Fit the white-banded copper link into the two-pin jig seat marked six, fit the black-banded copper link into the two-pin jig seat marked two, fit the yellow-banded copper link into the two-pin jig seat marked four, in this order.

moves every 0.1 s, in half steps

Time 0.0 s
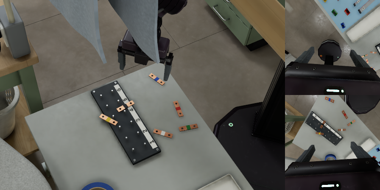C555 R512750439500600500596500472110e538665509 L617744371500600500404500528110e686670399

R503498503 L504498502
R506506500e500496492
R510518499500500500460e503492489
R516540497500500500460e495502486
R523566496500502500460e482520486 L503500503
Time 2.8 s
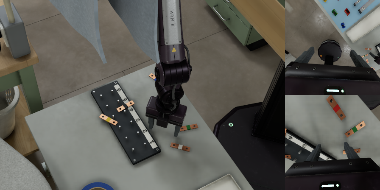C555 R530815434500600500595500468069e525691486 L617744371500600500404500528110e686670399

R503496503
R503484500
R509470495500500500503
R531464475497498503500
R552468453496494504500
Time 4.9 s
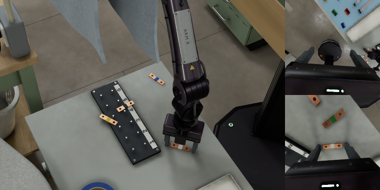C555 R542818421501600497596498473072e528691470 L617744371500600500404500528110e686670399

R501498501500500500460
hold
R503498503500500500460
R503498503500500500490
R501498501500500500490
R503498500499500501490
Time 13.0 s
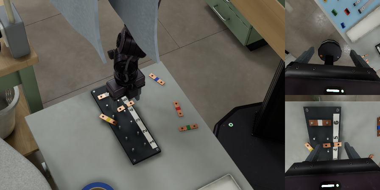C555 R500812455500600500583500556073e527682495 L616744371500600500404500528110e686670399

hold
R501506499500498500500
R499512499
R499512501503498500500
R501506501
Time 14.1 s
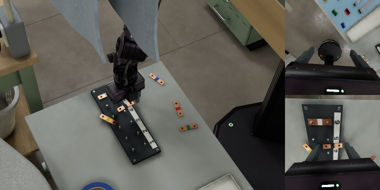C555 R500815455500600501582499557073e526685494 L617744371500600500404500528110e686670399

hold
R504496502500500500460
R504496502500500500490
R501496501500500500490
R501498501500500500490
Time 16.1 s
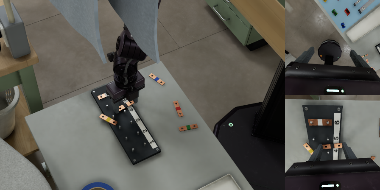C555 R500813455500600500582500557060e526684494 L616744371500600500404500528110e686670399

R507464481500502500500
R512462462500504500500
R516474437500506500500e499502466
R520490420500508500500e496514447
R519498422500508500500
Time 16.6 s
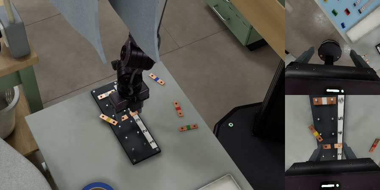C555 R503807439500600500585500552060e527682488 L617744371500600500404500528110e686670399

R518500433499506501500
R516502448499506501500
R512506460
R507510478
R503510492
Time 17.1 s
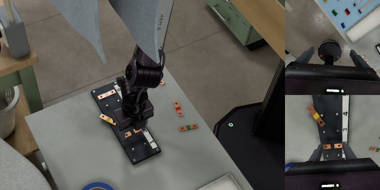C555 R506810428500600500587500549060e527685478 L617744371500600500404500528110e686670399

R503504500500502500500
hold
hold
R501500501
R501504501
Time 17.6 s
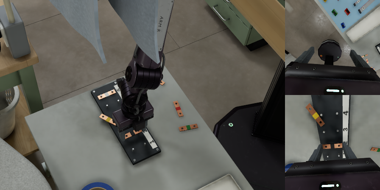C555 R506811428500600500588500548060e527686477 L617744371500600500404500528110e686670399

R501504501
R501504501
R501504501
R501504501
hold
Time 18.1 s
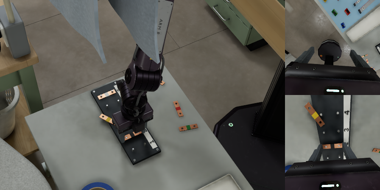C555 R506813427500600500588500548060e527687476 L617744371500600500404500528110e686670399

hold
hold
R503502503
R503508503
R504508502
R501506501500500500514
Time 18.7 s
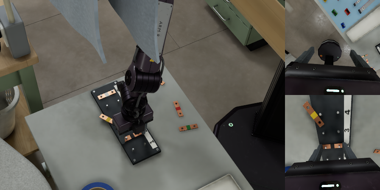C555 R506815427500600500588500548060e527688475 L617744371500600500404500528110e686670399

R501502501500500500510
hold
hold
hold
hold
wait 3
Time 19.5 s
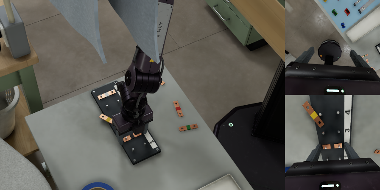C555 R506815427500600500588500548070e527689475 L617744371500600500404500528110e686670399

R503482503
R501466504500496500460
R485462516500486500460
R466468531500474500460
R455480540500466500500
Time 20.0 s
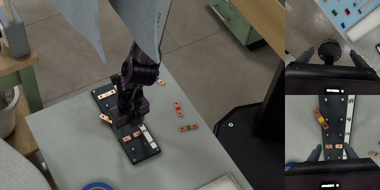C555 R502808431500600500582500558060e527684479 L617744371500600500404500528110e686670399

R452490543500464500467
R451498541500462500500
R452500540499462501500
R457504539499468501500e499504490
R466510533500474500500e498510486
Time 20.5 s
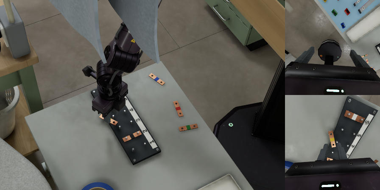C555 R488808441500600500557500582027e527683481 L617744371500600500404500528110e686670399

R479518521501482501500
R492522509
R500512503500498500500
hold
hold
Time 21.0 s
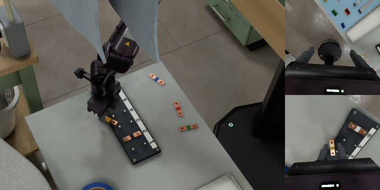C555 R484812444500600500550500587027e527686480 L617744371500600500404500528110e686670399

hold
R501502501499500501500
R500508500
R501508501
R501504501
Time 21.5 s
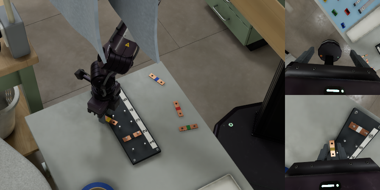C555 R484814444500600500550500587027e526688479 L617744371500600500404500528110e686670399

R501500501
hold
hold
R504498502500500500473
hold
hold
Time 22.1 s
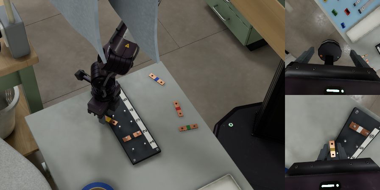C555 R484815444500600500550500587027e526688479 L617744371500600500404500528110e686670399

hold
hold
hold
hold
hold
R501484501
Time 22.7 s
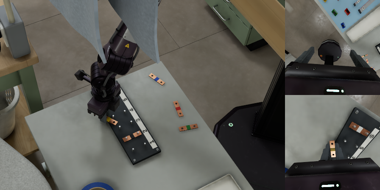C555 R484814444500600500550500587015e526688479 L617744371500600500404500528110e686670399

R503470503
R507464502500488500500
R511468503500474500500
R511478503500468500500
R514488504500466500500
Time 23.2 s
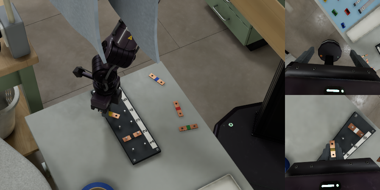C555 R486807444500600500533500595015e528682480 L617744371500600500404500528110e686670399

R514494504500464500500
R514498504499462501500
R512498505499462501500
R512496505500464500500
R513496502500464500500
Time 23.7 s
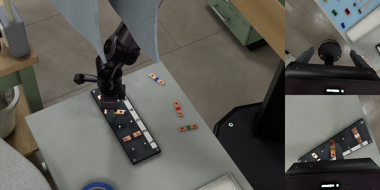C555 R489807445500600499497501600015e530679478 L617744371500600500404500528110e686670399

R514498504500464500500e508494476
R514498504500464500500
R512498505501464501500
R511500503499466501500
R510502505499470501500
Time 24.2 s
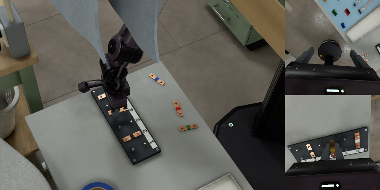C555 R492808445500600499464501593015e532676474 L617744371500600500404500528110e686670399

R510504505500476500500
R510504502500480500500
R506506500500488500500
R504508502500494500500
R503506503
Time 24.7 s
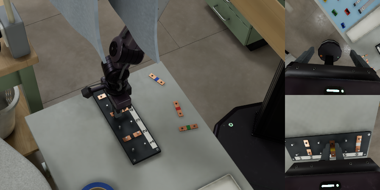C555 R493810446500600499452501588015e532677472 L617744371500600500404500528110e686670399

hold
hold
R503496500
hold
hold
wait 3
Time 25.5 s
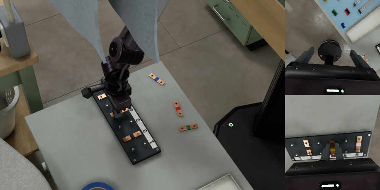C555 R493810446500600499452501588015e532677472 L617744371500600500404500528110e686670399

R500500500
R500502500
R501504501
R501502501
R501502501
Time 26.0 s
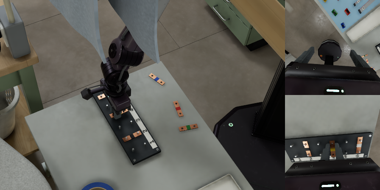C555 R492812445500600499452501588015e532678472 L617744371500600500404500528110e686670399

R503502500
R503502500
R503502500
hold
hold
hold
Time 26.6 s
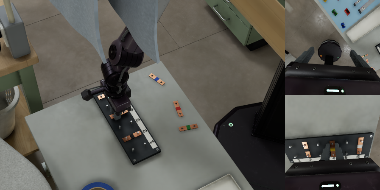C555 R492813445500600499452501588015e531679471 L617744371500600500404500528110e686670399

R501502501
R501508501
R503508500
R503506500500500500515
R503502500500500500510
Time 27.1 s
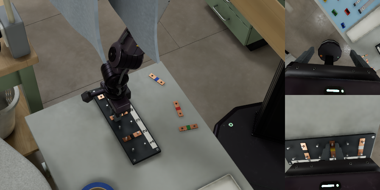C555 R492815445500600499452500588015e531681471 L617744371500600500404500528110e686670399

hold
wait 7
R501500504
hold
hold
R501484504
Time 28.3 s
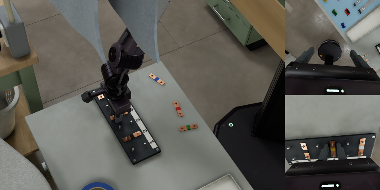C555 R493815445500600499452501588024e531681471 L617744371500600500404500528110e686670399

R503466503
R510442505
R519426510
R526420511
R529424514e522450542
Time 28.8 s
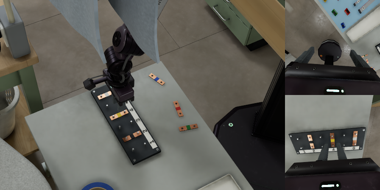C555 R495799447500600499452501588025e536668476 L617744371500600500404500528110e686670399

R526440511e513468550
R519460510e506484537
R510482505e501496516
R504494502
hold
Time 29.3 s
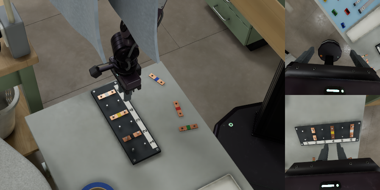C555 R499790449500600499452501588025e538662485 L616744371500600500404500528110e686670399

hold
hold
hold
hold
hold
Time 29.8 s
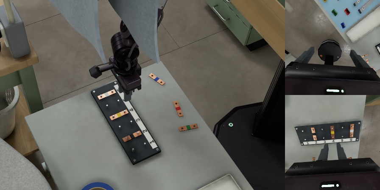C555 R499790449500600499452500588025e539662485 L617744371500600500404500528110e686670399

hold
hold
hold
hold
hold
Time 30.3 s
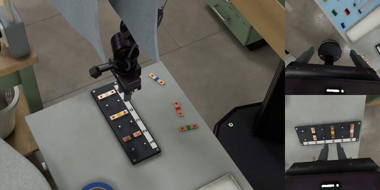C555 R499790449500600499452500588025e539662485 L617744371500600500404500528110e686670399

done
